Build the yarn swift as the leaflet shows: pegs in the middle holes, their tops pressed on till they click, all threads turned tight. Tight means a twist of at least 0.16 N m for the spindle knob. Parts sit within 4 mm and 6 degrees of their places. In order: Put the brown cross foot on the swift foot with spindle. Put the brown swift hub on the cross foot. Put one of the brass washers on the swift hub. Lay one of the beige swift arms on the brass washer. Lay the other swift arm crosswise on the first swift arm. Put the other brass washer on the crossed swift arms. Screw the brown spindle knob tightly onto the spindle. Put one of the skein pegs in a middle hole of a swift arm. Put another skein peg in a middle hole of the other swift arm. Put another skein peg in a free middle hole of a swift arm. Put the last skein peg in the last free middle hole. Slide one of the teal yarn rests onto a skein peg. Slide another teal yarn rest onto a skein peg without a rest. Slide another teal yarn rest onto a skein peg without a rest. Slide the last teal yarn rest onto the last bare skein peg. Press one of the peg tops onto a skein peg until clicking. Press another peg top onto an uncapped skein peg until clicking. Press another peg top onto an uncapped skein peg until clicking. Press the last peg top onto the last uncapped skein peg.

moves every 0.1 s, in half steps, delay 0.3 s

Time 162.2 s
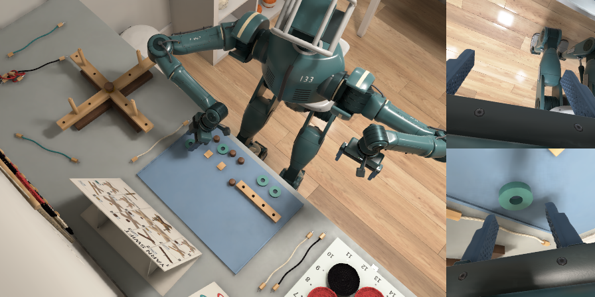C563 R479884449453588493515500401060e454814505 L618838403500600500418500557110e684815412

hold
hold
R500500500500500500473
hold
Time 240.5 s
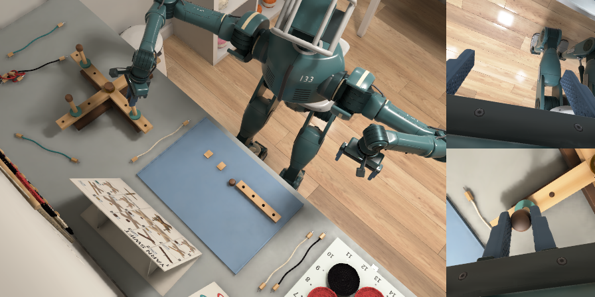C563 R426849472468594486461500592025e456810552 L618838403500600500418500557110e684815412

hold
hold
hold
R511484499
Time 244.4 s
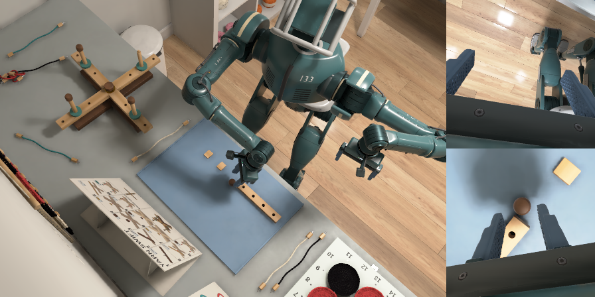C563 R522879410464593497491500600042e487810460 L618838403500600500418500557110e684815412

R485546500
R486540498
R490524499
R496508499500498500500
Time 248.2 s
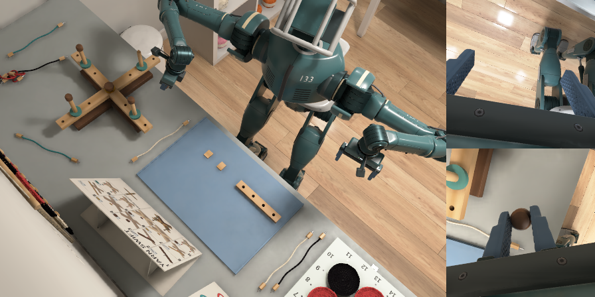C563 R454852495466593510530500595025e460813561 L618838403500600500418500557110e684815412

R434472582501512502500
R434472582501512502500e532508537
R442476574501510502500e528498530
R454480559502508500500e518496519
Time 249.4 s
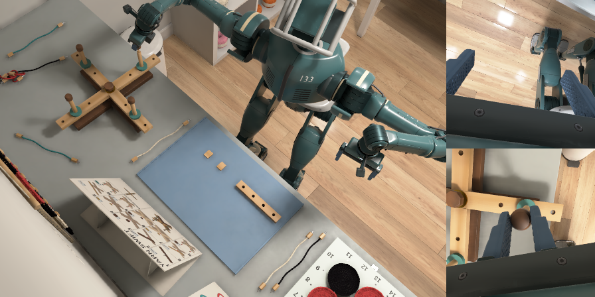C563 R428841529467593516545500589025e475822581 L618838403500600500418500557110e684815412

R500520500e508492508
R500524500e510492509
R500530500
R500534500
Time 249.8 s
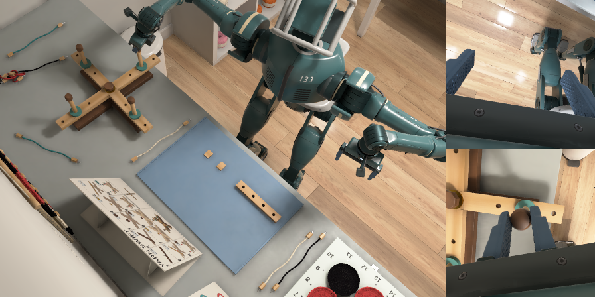C563 R428845529467593516545500589025e477821583 L618838403500600500418500557110e684815412

R500534500
R500524500
R498518500
R498502501
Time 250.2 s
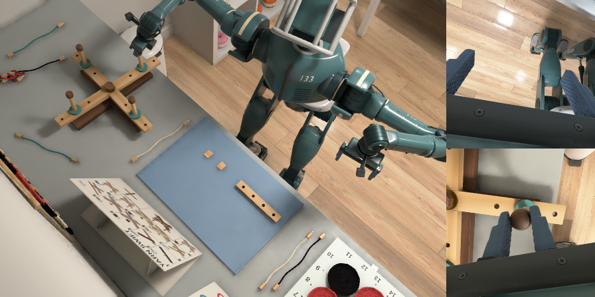C563 R428851529467593516545501589025e479820585 L619838403500600500418500557110e684815412

R498484501
R498474500
R500468500500500500500e493490496
R502478500e498488500
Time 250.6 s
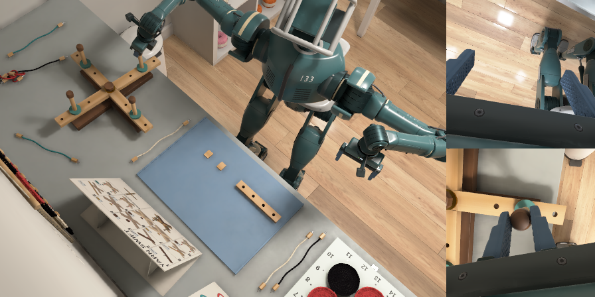C563 R428851529467593516545501589025e480820585 L618838403500600500418500557110e684815412

R500492500
R497498495504500499500
R496500491509500496500
hold
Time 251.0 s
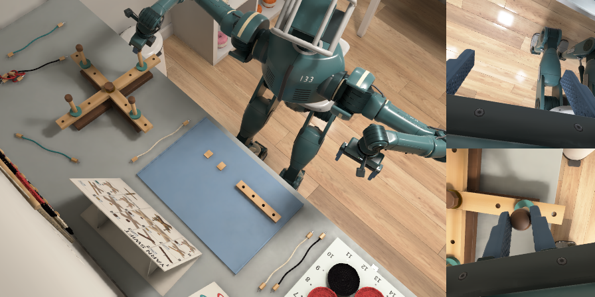C563 R428846529467593516545501589025e479818584 L618838403500600500418500557110e684815412

R499500498
hold
hold
hold
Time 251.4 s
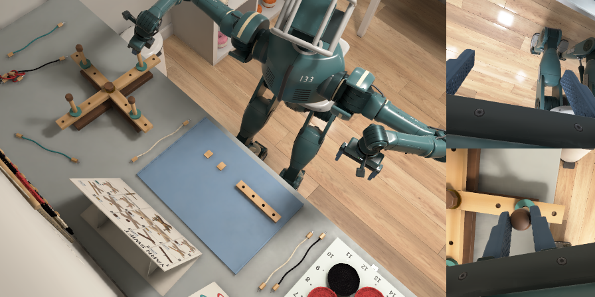C563 R428846528469593520545496589025e476817582 L618838403500600500418500557110e684815412

hold
hold
hold
hold
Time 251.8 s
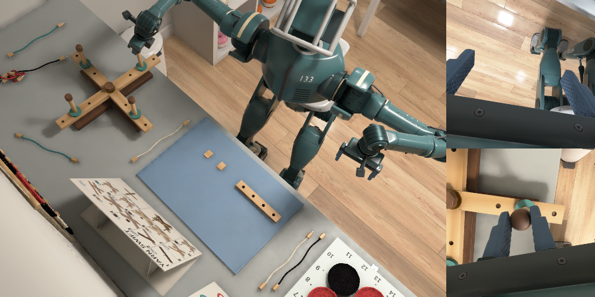C563 R428846528469593520545496589025e476817582 L618838403500600500418500557110e684815412

R501500504496500501500
R504502509493500502500
R502510509493500502500
R501516502
R502516499500502500500
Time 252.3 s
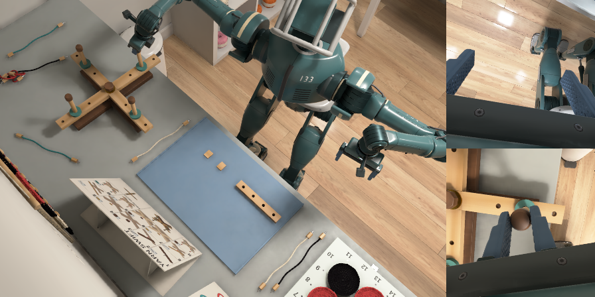C563 R428846529468593518545498589025e477818582 L618838403500600500418500557110e684815412

R502514499
R500508498500502500500
hold
hold
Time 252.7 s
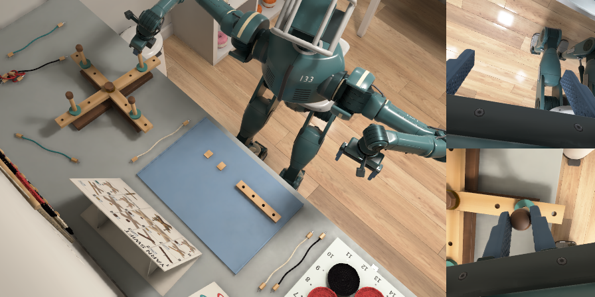C563 R428849529468593516545500589025e479818585 L618838403500600500418500557110e684815412

hold
hold
hold
hold
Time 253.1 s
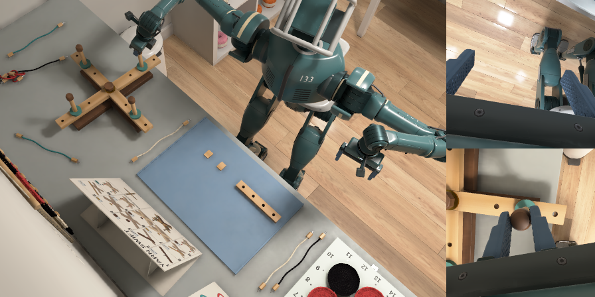C563 R428849529468593517546500589025e479818585 L618838403500600500418500557110e684815412

hold
hold
hold
hold
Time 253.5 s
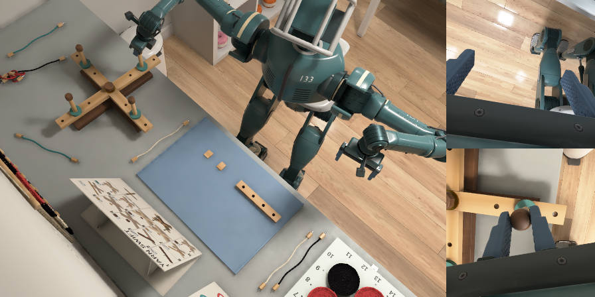C563 R428849529468593517546500589025e479818585 L618838403500600500418500557110e684815412

hold
R500502500500500500517
hold
hold
hold
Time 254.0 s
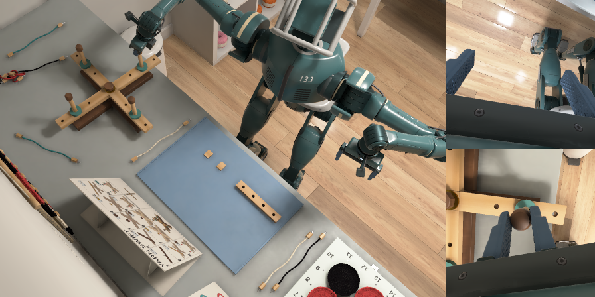C563 R428849529468593517546500589025e479818585 L618838403500600500418500557110e684815412

R502484500
R502460500e495486495 Le500500498
R507436498e490478489
R514420493e486474484
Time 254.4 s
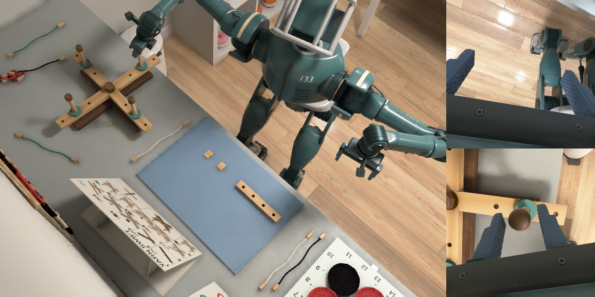C563 R428848529468593517546500589042e479818585 L618838403500600500418500557110e684815412

R517418490e486468484
R517430492e493456488
R512454493e500460494
R505480497
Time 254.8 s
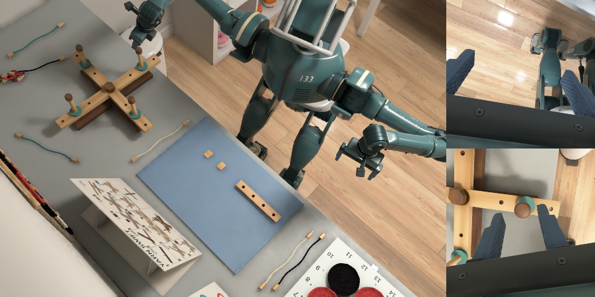C563 R431832528468593516546500589042e476812582 L618838403500600500418500557110e684815412

hold
hold
hold
hold
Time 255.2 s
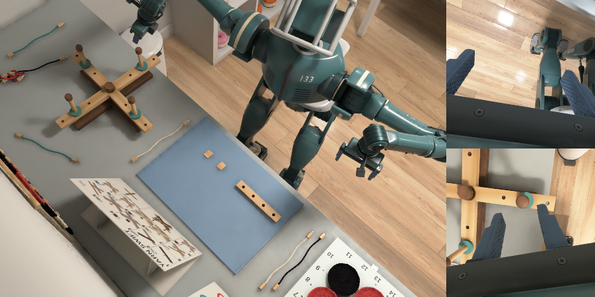C563 R433826527468593517546500589042e476807581 L618838403500600500418500557110e684815412

hold
hold
hold
hold
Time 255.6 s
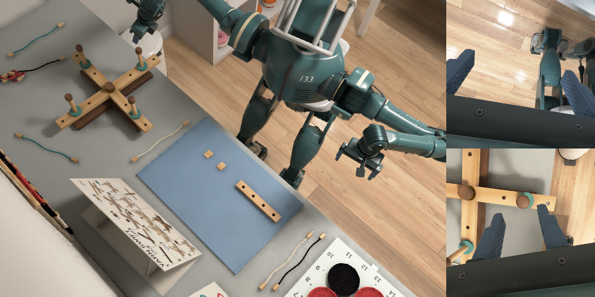C563 R432826527468593517546500589042e476807581 L618838403500600500418500557110e684815412

hold
hold
hold
hold
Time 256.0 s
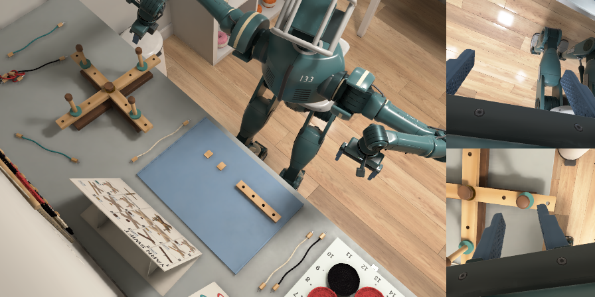C563 R432826527468593517546500589042e476807581 L618838403500600500418500557110e684815412

done
